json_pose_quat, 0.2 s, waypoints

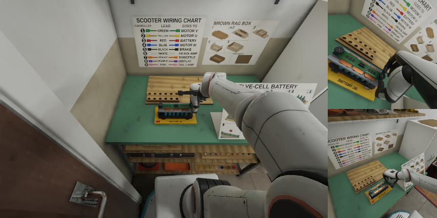R 508 -35 96, 1 -1 -100, 100 -9 1, 15, tips 24 41 154, 24 93 156, 9 61 105, -14 57 94, -31 56 84. Base. Camera 19 152 635, 66 -3 -75, -5 -100 0
{"arm": {"position": [0.508, -0.035, 0.096], "rotation": [0.005, 0.740, 0.673, 0.001], "gripper": 0.015, "thumb": [0.024, 0.041, 0.154], "index": [0.024, 0.093, 0.156], "middle": [0.009, 0.061, 0.105], "ring": [-0.014, 0.057, 0.094], "little": [-0.031, 0.056, 0.084]}, "base": [0.000, 0.000, 0.000]}

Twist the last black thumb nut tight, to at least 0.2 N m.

{"arm": {"position": [0.510, -0.034, 0.097], "rotation": [0.004, 0.645, 0.764, 0.007], "thumb": [0.025, 0.041, 0.154], "index": [0.024, 0.091, 0.156], "middle": [0.009, 0.062, 0.105], "ring": [-0.014, 0.056, 0.093], "little": [-0.030, 0.055, 0.083]}}
